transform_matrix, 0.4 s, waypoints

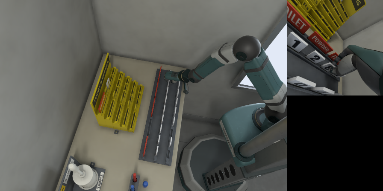R 473 346 49, 25 -5 -97, 57 81 11, 1, tips 15 34 125, 16 58 126, 6 44 74. Base. Camera -200 691 1245, 45 -13 -88, -22 -98 3
matrix: -0.781 0.574 0.248 0.473 0.581 0.812 -0.049 0.346 -0.230 0.106 -0.967 0.049; gripper: 0.001; thumb: 0.015 0.034 0.125; index: 0.016 0.058 0.126; middle: 0.006 0.044 0.074
base: 0.000 0.000 0.000

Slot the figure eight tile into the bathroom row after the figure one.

matrix: -0.783 0.567 0.256 0.473 0.577 0.816 -0.041 0.346 -0.232 0.116 -0.966 0.039; gripper: 0.000; thumb: 0.015 0.040 0.124; index: 0.017 0.050 0.125; middle: 0.006 0.043 0.074
base: 0.000 0.000 0.001
